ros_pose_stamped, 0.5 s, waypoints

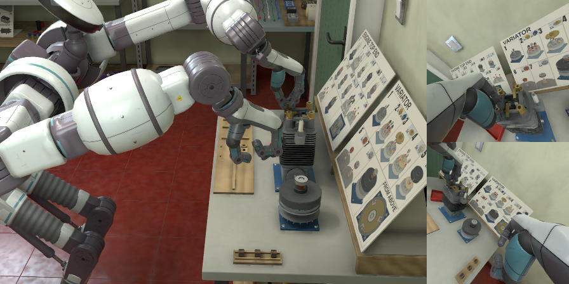R 718 -525 287, 0 0 -100, 94 34 0, 9, tips 24 37 133, 26 79 135, 9 54 93. L 815 -116 241, 5 3 -100, -91 -41 -5, 1, tips 23 -47 153, 34 -68 154, 8 -70 154. Base. Camera 686 -1513 896, -5 87 -49, 100 5 -1
right_pose: {position: {x: 0.7185, y: -0.5250, z: 0.2868}, orientation: {x: 0.576, y: 0.818, z: -0.001, w: 0.001}}
right_gripper: {position: 0.0086}
right_thumb: {thumb_x: 0.0240, thumb_y: 0.0375, thumb_z: 0.1330}
right_index: {index_x: 0.0262, index_y: 0.0788, index_z: 0.1354}
right_middle: {middle_x: 0.0088, middle_y: 0.0541, middle_z: 0.0927}
left_pose: {position: {x: 0.8146, y: -0.1156, z: 0.2411}, orientation: {x: -0.841, y: 0.540, z: -0.011, w: 0.024}}
left_gripper: {position: 0.0014}
left_thumb: {thumb_x: 0.0230, thumb_y: -0.0473, thumb_z: 0.1526}
left_index: {index_x: 0.0339, index_y: -0.0680, index_z: 0.1537}
left_middle: {middle_x: 0.0081, middle_y: -0.0702, middle_z: 0.1536}
base: {forward: 0.0000, left: 0.0000, turn_left: 0.000}

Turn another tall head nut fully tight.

right_pose: {position: {x: 0.7186, y: -0.5245, z: 0.2867}, orientation: {x: 0.572, y: 0.820, z: 0.002, w: -0.001}}
right_gripper: {position: 0.0090}
right_thumb: {thumb_x: 0.0242, thumb_y: 0.0375, thumb_z: 0.1331}
right_index: {index_x: 0.0258, index_y: 0.0788, index_z: 0.1353}
right_middle: {middle_x: 0.0088, middle_y: 0.0542, middle_z: 0.0923}
left_pose: {position: {x: 0.8144, y: -0.1127, z: 0.2418}, orientation: {x: -0.722, y: 0.691, z: -0.016, w: 0.022}}
left_gripper: {position: 0.0000}
left_thumb: {thumb_x: 0.0236, thumb_y: -0.0683, thumb_z: 0.1445}
left_index: {index_x: 0.0320, index_y: -0.0602, index_z: 0.1507}
left_middle: {middle_x: 0.0082, middle_y: -0.0617, middle_z: 0.1497}
base: {forward: -0.0007, left: -0.0001, turn_left: 0.000}
